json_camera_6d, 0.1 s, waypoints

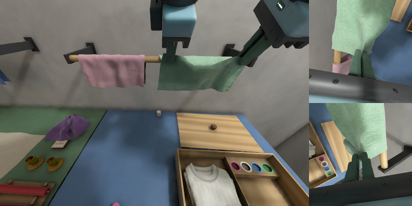R 229 -116 264, 2 38 92, 5 -92 38, 8. L 41 -122 273, 3 37 93, -4 93 -37, 2. Base. Head 0 38. Camera 482, 0 -79 -61
{"right": {"position": [0.229, -0.116, 0.264], "rotation": [-0.998, -0.041, 0.037, 0.052, -0.924, 0.379], "gripper": 0.008}, "left": {"position": [0.041, -0.122, 0.273], "rotation": [0.999, 0.029, -0.039, -0.042, 0.927, -0.372], "gripper": 0.002}, "base": [0.000, 0.000, 0.000], "head": [0.001, 0.661]}

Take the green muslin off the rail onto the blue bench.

{"right": {"position": [0.208, -0.088, 0.259], "rotation": [-0.999, -0.040, 0.038, 0.052, -0.892, 0.449], "gripper": 0.005}, "left": {"position": [0.020, -0.095, 0.269], "rotation": [0.999, 0.030, -0.038, -0.042, 0.925, -0.377], "gripper": 0.004}, "base": [0.000, 0.000, 0.000], "head": [0.002, 0.679]}
